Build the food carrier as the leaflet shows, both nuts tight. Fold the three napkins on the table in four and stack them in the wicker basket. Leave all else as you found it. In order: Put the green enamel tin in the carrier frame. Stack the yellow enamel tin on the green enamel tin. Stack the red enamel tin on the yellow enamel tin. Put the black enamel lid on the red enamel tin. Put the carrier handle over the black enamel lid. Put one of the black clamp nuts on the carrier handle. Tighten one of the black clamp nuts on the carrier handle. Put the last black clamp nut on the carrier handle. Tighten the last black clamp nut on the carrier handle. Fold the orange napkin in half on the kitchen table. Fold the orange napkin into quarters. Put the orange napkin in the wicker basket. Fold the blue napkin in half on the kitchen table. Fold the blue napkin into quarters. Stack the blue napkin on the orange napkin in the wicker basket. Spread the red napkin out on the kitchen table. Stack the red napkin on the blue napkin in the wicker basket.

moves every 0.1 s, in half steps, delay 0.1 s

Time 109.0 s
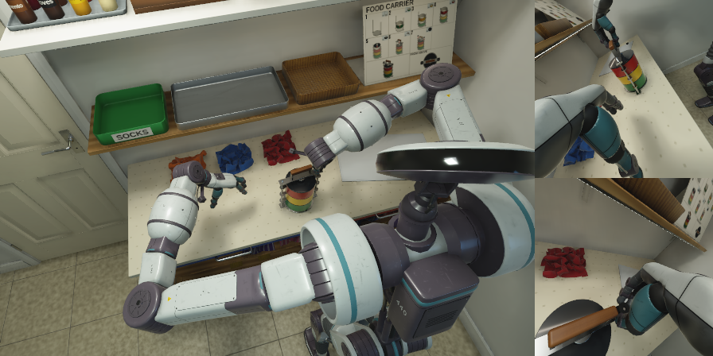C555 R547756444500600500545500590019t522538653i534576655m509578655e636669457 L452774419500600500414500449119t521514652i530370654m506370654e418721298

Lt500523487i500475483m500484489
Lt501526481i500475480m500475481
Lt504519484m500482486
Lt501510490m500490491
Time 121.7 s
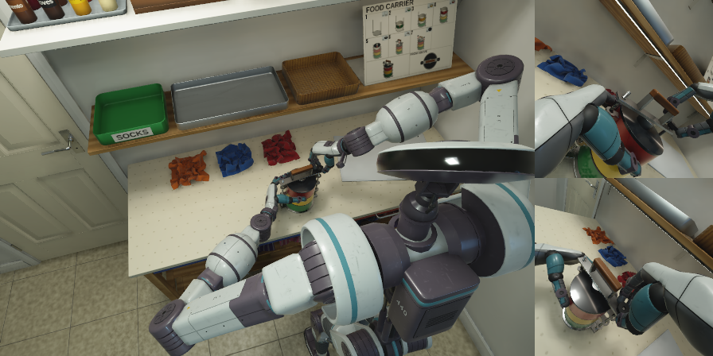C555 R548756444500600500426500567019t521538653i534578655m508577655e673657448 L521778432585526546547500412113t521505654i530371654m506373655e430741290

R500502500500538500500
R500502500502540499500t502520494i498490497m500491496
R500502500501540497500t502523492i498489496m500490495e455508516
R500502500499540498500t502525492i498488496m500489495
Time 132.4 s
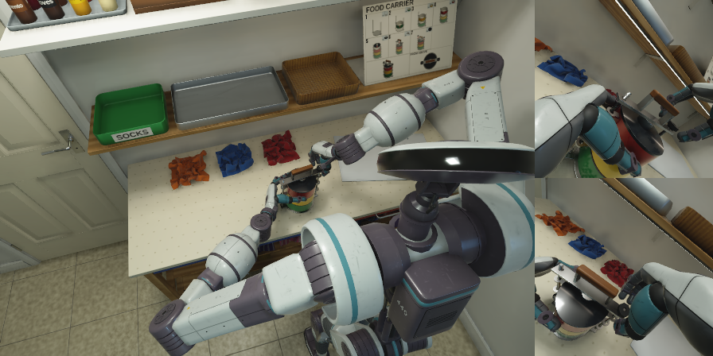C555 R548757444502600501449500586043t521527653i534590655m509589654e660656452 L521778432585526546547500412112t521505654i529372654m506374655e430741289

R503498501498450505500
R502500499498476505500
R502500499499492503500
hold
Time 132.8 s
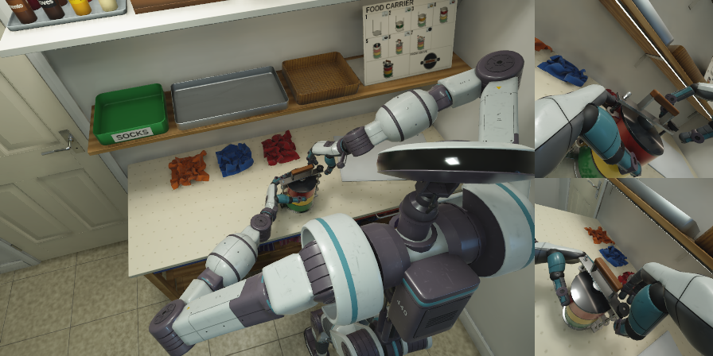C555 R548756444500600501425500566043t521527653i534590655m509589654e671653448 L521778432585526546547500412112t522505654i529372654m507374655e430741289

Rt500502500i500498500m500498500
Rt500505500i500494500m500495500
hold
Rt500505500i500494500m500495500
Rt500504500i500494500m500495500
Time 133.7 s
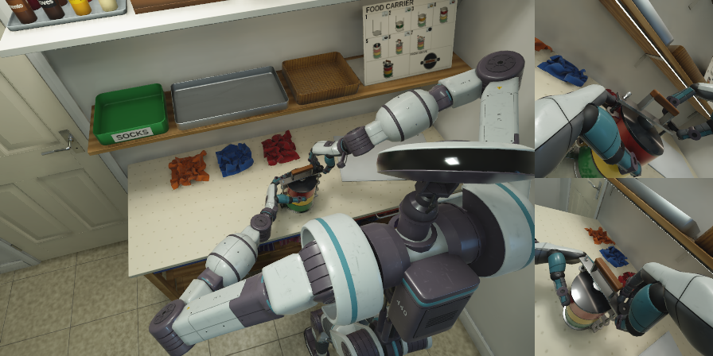C555 R548756444500600500425500566024t521535653i534578655m509579655e671653448 L521778432585526546547500412112t522505654i529372654m506374655e430741289

Rt501509498i499495498m500496498
Rt502519494i498491496m500493496
Rt502526492i498487496m499489495
R500500500500502500500
R500500500500516500500t502524492i498487496m499488496e487500505
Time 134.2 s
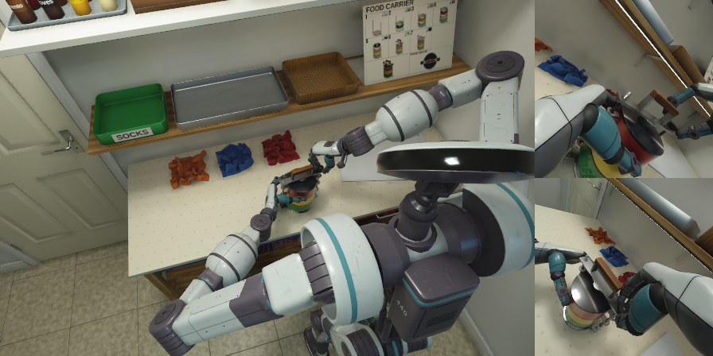C555 R548757443500600500425500566020t522537653i534577654m509578654e671653448 L521778432585526546548500412112t522506654i529372654m506374655e430741289

R501500502500530500500
R501500502500536500500
R500500500499536498500
R500500500501538497500e460506514
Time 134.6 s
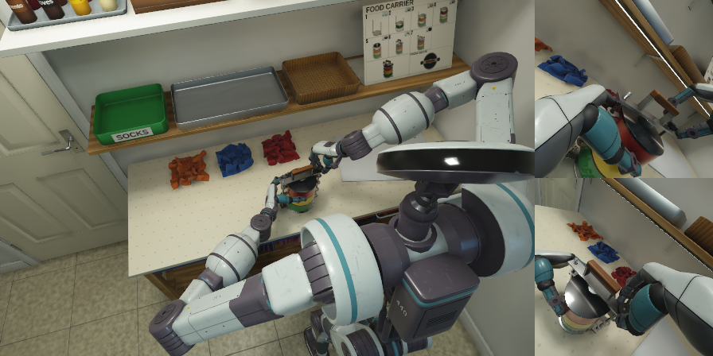C555 R548757443499600500440500580020t521537653i534576655m509578654e668655449 L521778432585526546548500412112t522506654i529372654m506374655e430741290

R500500500502538499500
R498500501502538499500e456504514
R500500500499536498500
R500500500499536498500
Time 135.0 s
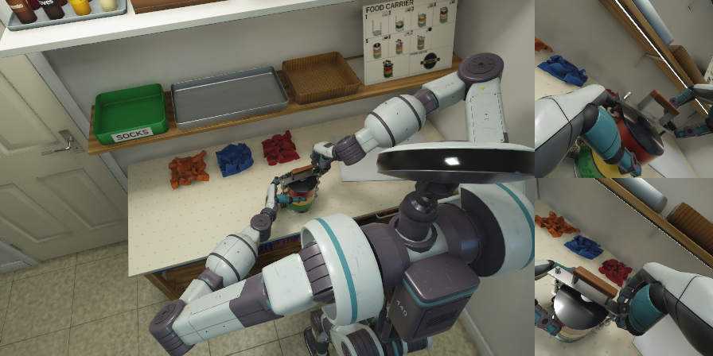C555 R548757443499600500465500594020t521537653i534576654m509578654e660657452 L521778432585526546548500412112t522506654i529372654m506374655e430741290

R498500501501538497500
R500500500501538497500e453506511
R500500500501536497500
R498500501500536500500
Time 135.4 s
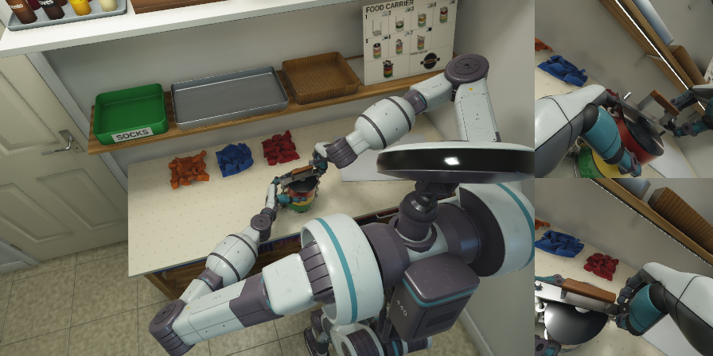C555 R548757444500600500492500600020t521537653i534576654m509578654e652659454 L521778432585526546547500412112t521506654i529372654m506374655e430741290

R500500500500538500500e458510507
R500500500499538498500
R498500501501536497500
R498500501501536497500
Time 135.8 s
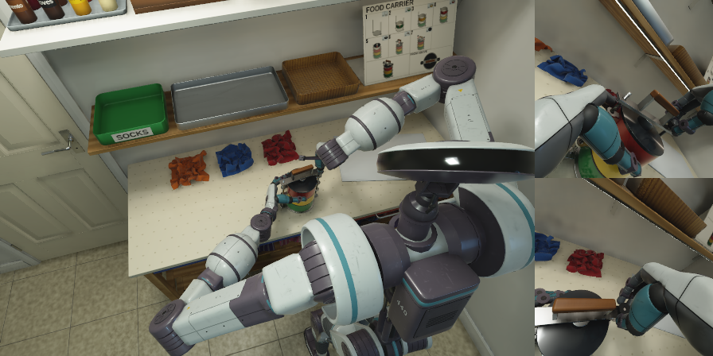C555 R548757444500600500519500598019t520537653i534576654m509578654e644662455 L521778432585526546547500412112t522506654i529372654m506374655e430741290

R500500500500536500500e465512504
R499500498500538500500
R497500499499534498500
R497500499499522498500
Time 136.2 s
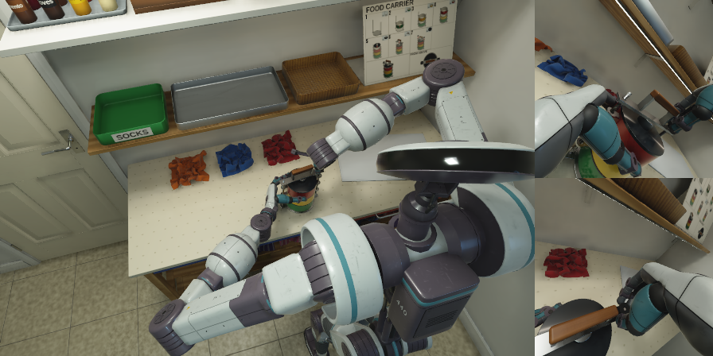C555 R548757444500600500545500589019t520537653i534576654m509578655e637665456 L521778432585526546547500412112t522506654i530372654m506374655e430741290

hold
hold
Rt504518495i498492498m500490496
Rt501506499i499497499m500497499
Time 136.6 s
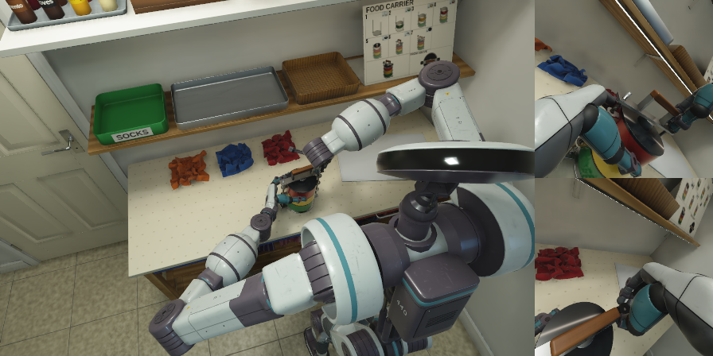C555 R548757444500600500551500586019t520538653i534576654m509578655e634667457 L521778432585526546547500412112t521506654i529373654m506374655e430741290

Rt500499500i500501500m499500500
R500500500m500501500
Rt500499500
Ri500501500m500501500
Rt500498500i500503500m500503500
Rt501493500i500509500m500507500
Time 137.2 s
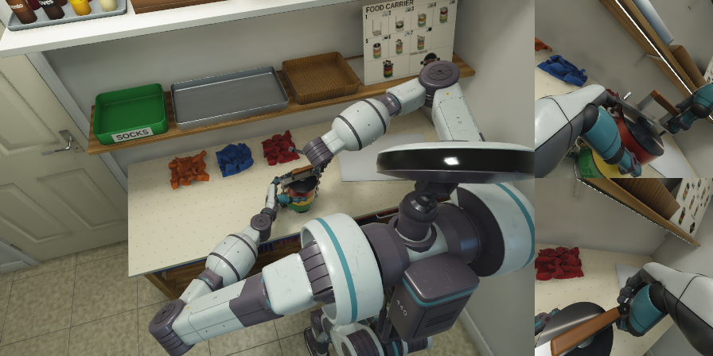C555 R548757444500600500550500586024t519535653i534578655m509581655e634666457 L521778432585526546547500412112t522506654i529373654m506374655e430741290

Rt502490500i500511500m500510499
Rt502493500m500507499
Ri500504500m500503500
hold
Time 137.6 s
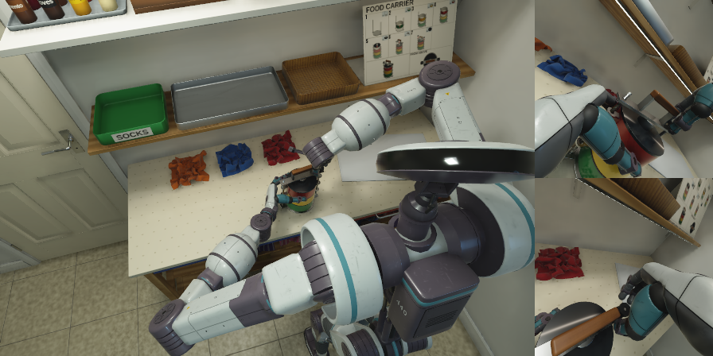C555 R548757444500600500550500586043t521527653i534589655m509590654e634667457 L521778432585526546547500412112t522506654i529373654m506375655e430741290

R500500500500498500500
R502498499500484500500
R502498499500466500500
R502498499501438502500e552470492
R502500499499414503500
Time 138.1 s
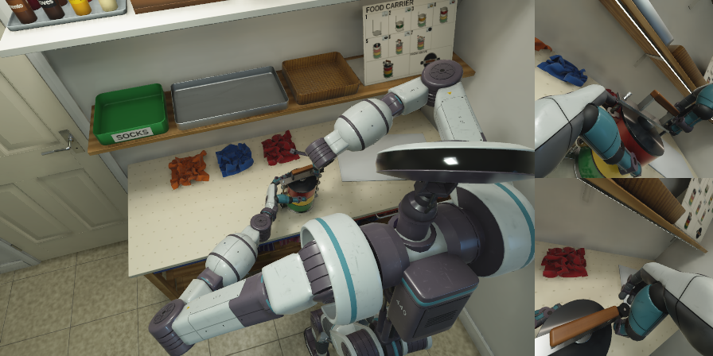C555 R548757444501600500540500592043t521526653i534589655m509590655e637665456 L521778432585526546547500412112t522506654i530373654m506375655e430741290

R502500499499402503500e600464481 Lt499486502m500504500
R504502499499400503500
R502498499499400503500e613474472
R502498499497404503500
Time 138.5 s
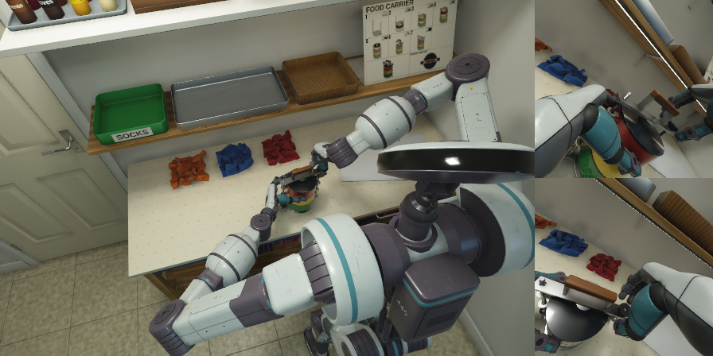C555 R548757444501600500474500597043t521526653i534589655m509590655e655658453 L521778432585526546547500412112t521506654i529373654m506375655e430741290

R503496501498424505500e576480470
R503496501499450504500
R500498500499476503500
R500502500
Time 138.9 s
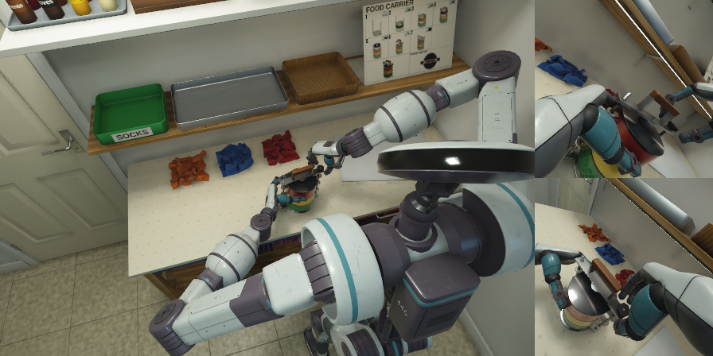C555 R548756444501600501427500568043t521526653i534589655m509590655e670653448 L521778432585526546547500412112t521506654i529373654m506375655e430741289

R501500502499498503500
Rt500502500i500498500m500498500
Rt500506500i500495500m500494500
Ri500495500
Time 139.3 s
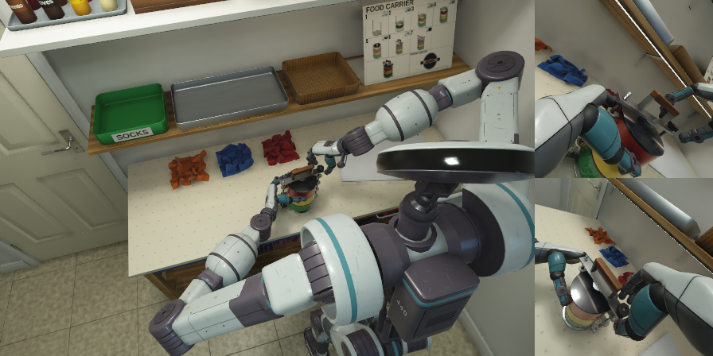C555 R548757444500600500425500566043t521527653i534589655m509590655e672653448 L521778432585526546547500412112t521506654i530373654m506375655e430741290

Ri500494500m500494500
Rt500503500i500494500m500494500
Rt500503500i500494500m500494500
Rt500503500i500494500m500494500
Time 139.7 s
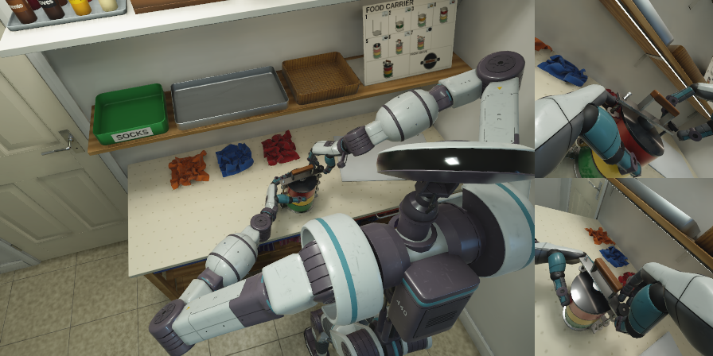C555 R548756444500600500425500566030t522532653i534582655m509582655e672654448 L521778432585526546547500412112t521506654i530373654m506375655e430741290

Rt500504500i500494500m500494500
Rt500504500i500494500m500499499
Rt499500500i500499500m500498499
Rt500509497i499495498m500494497
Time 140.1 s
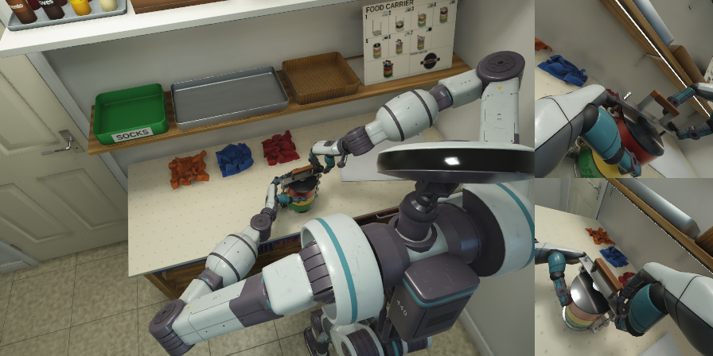C555 R548756444500600500425500566022t522535654i534575655m509578655e672654448 L521778432585526546547500412112t521506654i530373654m506375655e430741290

Rt501517495i498492497m500490496
R500500500500504500500t502518495i498491497
R499500498500516500500m500490496
R499500498500528500500
R499500498499536498500t502519495i498491497e471510513
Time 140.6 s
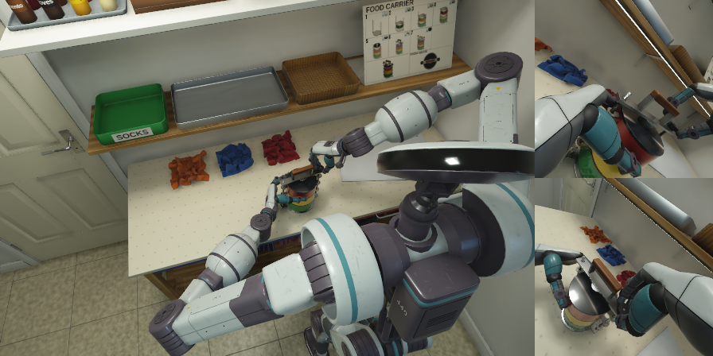C555 R548757444500600500428500569019t521536653i534575655m509576654e671655448 L521778432585526546547500412112t521506654i529373654m506375655e430741290

R499500498499538498500t503521494i498490497m499489496
R497500499502538499500t503524493i498489496m499488495
R498500501502538499500t504525492i498488496m499487495e456506514
R500500500502538499500
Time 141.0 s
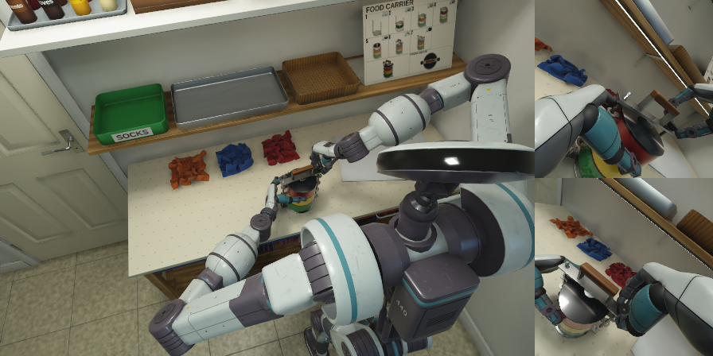C555 R548757444499600500452500588019t520536653i534574654m509576654e665658450 L521778432585526546547500412112t521506654i530373654m506375655e430741290

R498500501501538497500
R497500499499538498500
R497500499499538498500e453506511
R497500499502538499500
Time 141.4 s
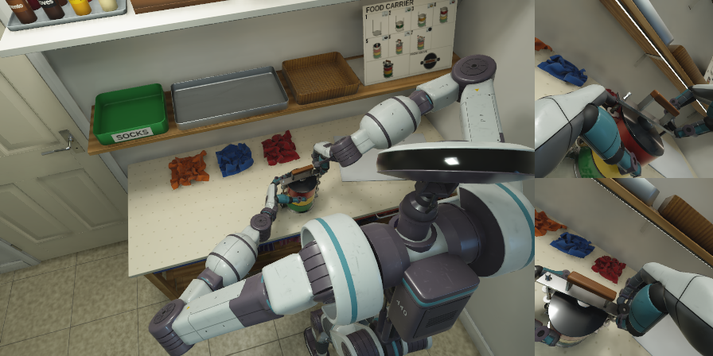C555 R548757444500600500478500597018t520537653i534574654m509576655e657660453 L521778432585526546547500412112t521506654i530373654m506375655e430741290

R497500499502538499500
R497500499499538498500e455508510
R496500499499536498500
R496500499499536498500
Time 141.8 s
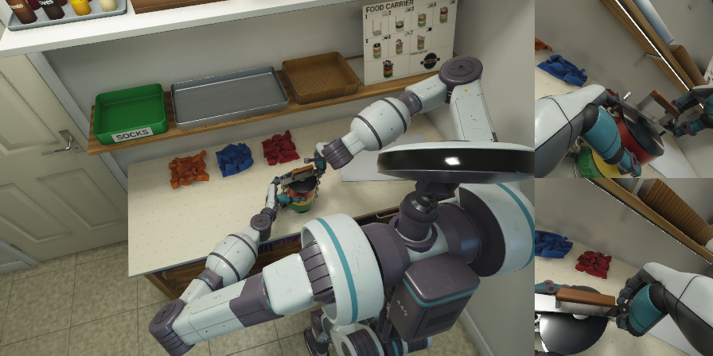C555 R548757444499600500502500600018t520537653i534574654m509576655e648661455 L521778432585526546547500412112t521506654i529373654m506375655e430741290

R497500499501538497500t506524492
R496500499502538499500e457512505
R496500499500538500500
R496500499499538498500
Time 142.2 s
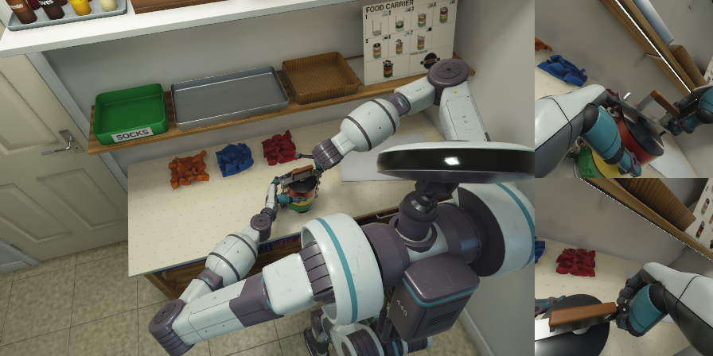C555 R548757444499600501532500595018t520537653i534574655m509577655e640664456 L521778432585526546547500412112t521506654i529373654m506375655e430741290

R496500499499534498500
R496500499500522500500 Lt501486502i500508502
hold
hold
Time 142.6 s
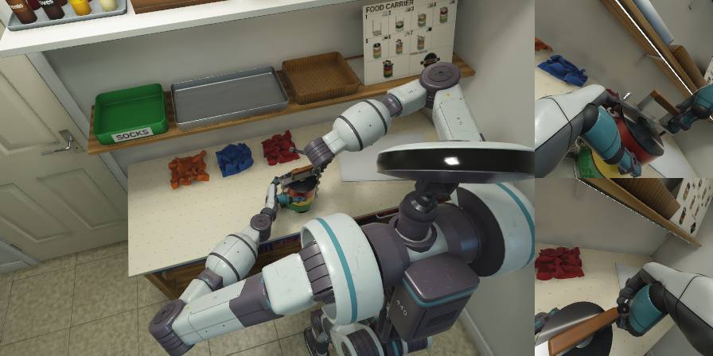C555 R548757444500600500550500587018t521537653i534574655m509577655e635668457 L521778432585526546547500412112t521506654i529373654m506375655e430741290

Rt505518495i498491497m499490496
Rt502506499i499497499m500496499
Rt500499500i500501500m500501500
hold
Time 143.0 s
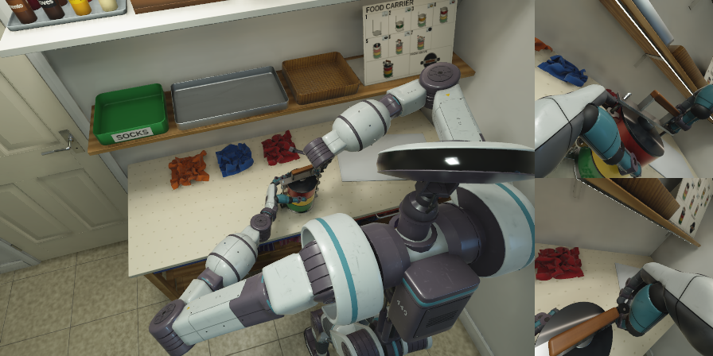C555 R548757444500600500550500587019t521537653i534575655m509577655e635668457 L521778432585526546548500412112t521506654i529373654m506375655e430741289

Rt500499500
Ri500501500m500500499
Rt500497500i500502500m500502500
Rt501493500i500509500m500508500
R498500501500500500500t501490500i500512499m500512499
Ri499511500m500512499
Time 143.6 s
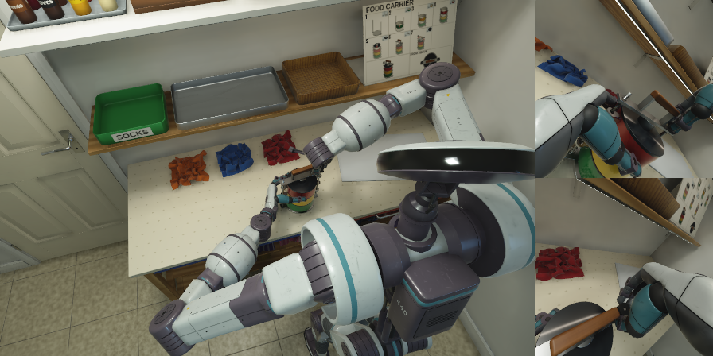C555 R548757444500600500550500587028t521533653i534579655m509582655e635668457 L521778432585526546548500412112t521506654i530373654m506375655e430741289

Rt500497501i499506500m500505500
Rm500500501
R500500500500498500500t500501500m500497500
R502498499500484500500e510486498
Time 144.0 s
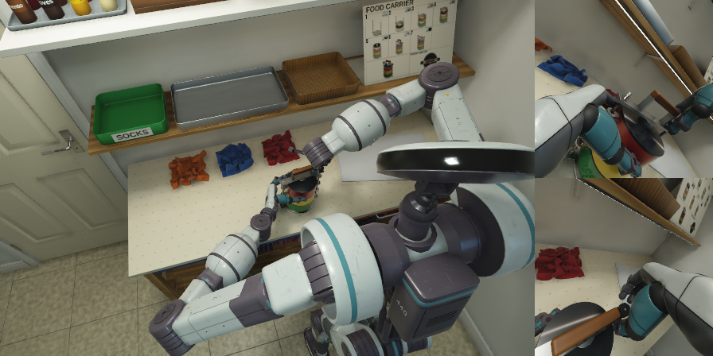C555 R547757444500600500550500586045t521526654i533590655m509591655e635668457 L521778432585526546547500412112t521506654i530373654m506375655e430741290

R502498499500466500500
R504498501498438501500e552470492
R504500501498416501500
R504498501499404503500e600466481
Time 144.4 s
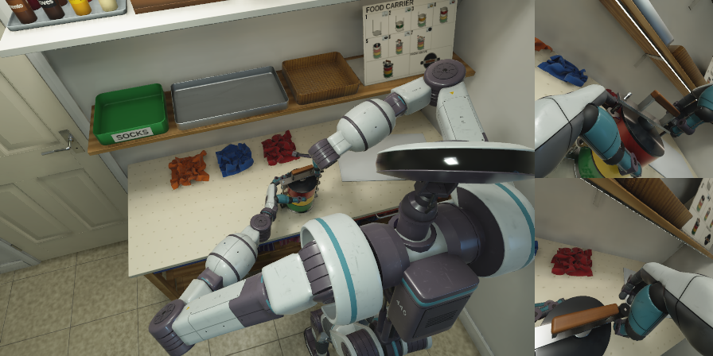C555 R547757444501600500534500594043t521526653i533590655m509589654e640664456 L521778432585526546547500412112t522506654i530373654m506375655e430741290

R504500499499400503500e611470477
R502498499499398503500e613474470
R501500497498402505500e605480467
R502498499498424505500
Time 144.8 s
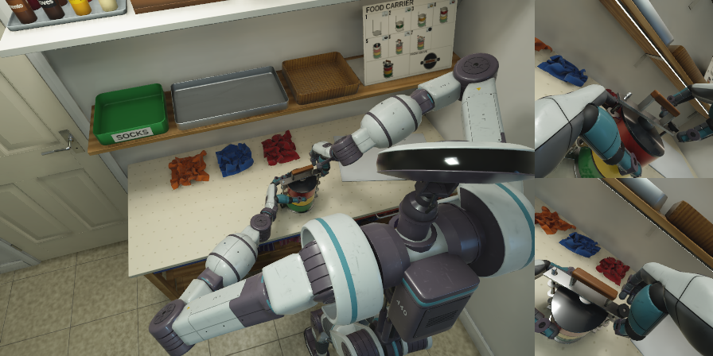C555 R548757444502600500457501590043t521526653i533590655m509589654e660657452 L521778432585526546547500412112t522506654i530373654m506375655e430741290

R504500501498450505500
R503498501499476503500
R500498500499492503500
R500500500
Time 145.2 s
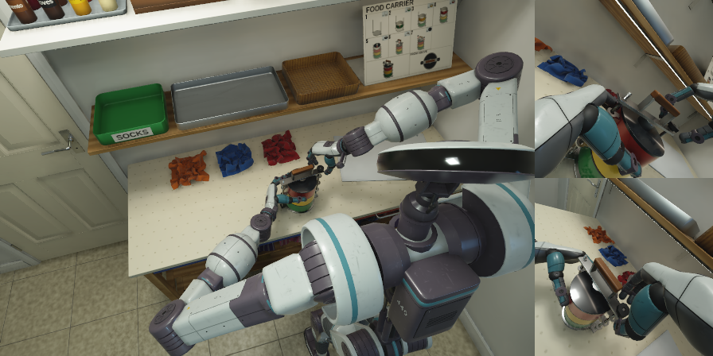C555 R548756444501600501425500566043t521526653i533590655m509589654e671654448 L521778432585526546547500412112t521506653i530373654m506375655e430741289

Rt500501500i500498500m500499500
Rt500504500i500495500m500495500
hold
Rt500504500i500495500m500495500
